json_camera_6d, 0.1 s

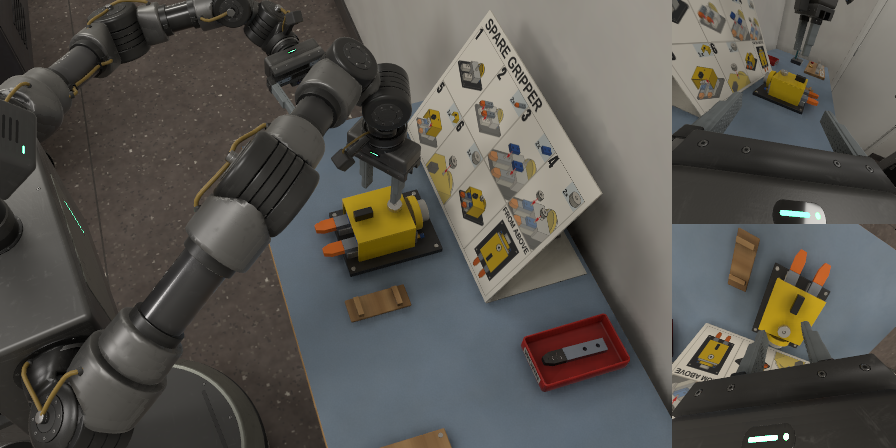R 76 -61 1260, 2 59 81, -80 -47 36, 47. L -31 -239 1435, 52 77 -38, -85 43 -29, 110. Base. Camera 1190, -5 -55 -84
{"right": {"position": [0.076, -0.061, 1.260], "rotation": [-0.594, 0.655, -0.467, -0.804, -0.471, 0.362], "gripper": 0.047}, "left": {"position": [-0.031, -0.239, 1.435], "rotation": [0.055, -0.478, -0.877, -0.855, 0.432, -0.289], "gripper": 0.110}, "base": [0.000, 0.000, 0.000]}

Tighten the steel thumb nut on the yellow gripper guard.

{"right": {"position": [0.058, -0.050, 1.252], "rotation": [-0.100, 0.771, -0.629, -0.994, -0.052, 0.095], "gripper": 0.052}, "left": {"position": [-0.031, -0.239, 1.436], "rotation": [0.055, -0.477, -0.877, -0.854, 0.432, -0.289], "gripper": 0.110}, "base": [0.000, 0.000, 0.000]}
